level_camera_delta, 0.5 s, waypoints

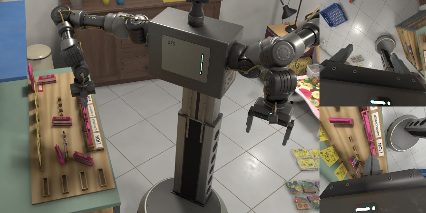R -339 1206 1515, 1 100 2, 96 -1 27, 2. L 364 867 948, 0 100 0, -87 0 49, 110. Base. Camera 1439, 1 62 78, 100 -2 0

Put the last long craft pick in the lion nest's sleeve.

R503576499501500503502 L500500500 B500500500
